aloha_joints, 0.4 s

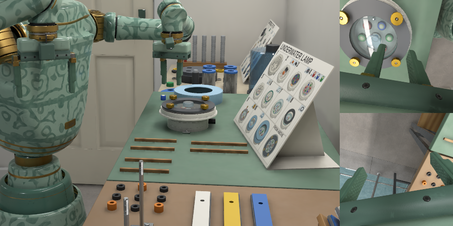R joints 125 83 -84 127 -127 144 -148, 358 -371 1037, -1 -1 -100, 67 75 -1, 110. L joints 97 31 -70 110 144 -138 -133, 464 119 970, -1 1 -100, -99 -11 0, 37. Torso joints 232. Base. Camera 1089 -1316 1319, -39 88 -28, 91 40 0
[1.696, 0.543, -1.227, 1.920, 2.515, -2.415, -2.317, 0.34, 2.183, 1.453, -1.470, 2.218, -2.216, 2.511, -2.576, 1.00, 0.232, 0.000, 0.000, 0.000]

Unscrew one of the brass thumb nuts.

[1.621, 0.397, -1.162, 1.815, 2.486, -2.512, -2.627, 0.34, 2.183, 1.454, -1.469, 2.218, -2.214, 2.510, -2.576, 1.00, 0.231, 0.000, 0.000, 0.000]
